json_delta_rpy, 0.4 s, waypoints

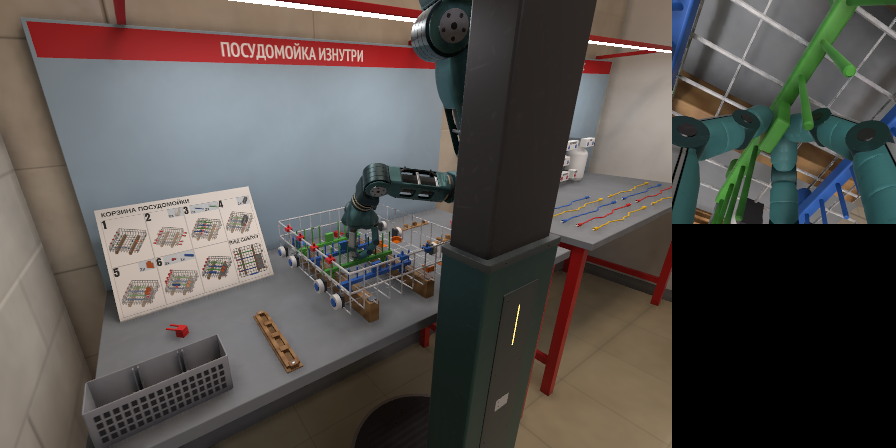R 214 124 107, 4 -1 -100, -100 0 -4, 5, tips 0 -17 152, 6 4 148, -7 4 148. Base. Camera -478 595 505, 81 -47 -34, -51 -86 -4

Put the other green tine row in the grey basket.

{"arm": {"position": {"x": 0.1, "y": -0.1, "z": -0.9}, "rotation": {"roll": 0.3, "pitch": 0.0, "yaw": 0.3}, "grip": 0.04, "thumb": {"thumb_x": 0.0, "thumb_y": -1.3, "thumb_z": 0.0}, "index": {"index_x": 1.0, "index_y": 0.5, "index_z": 0.0}, "middle": {"middle_x": -1.0, "middle_y": 0.5, "middle_z": 0.0}}}
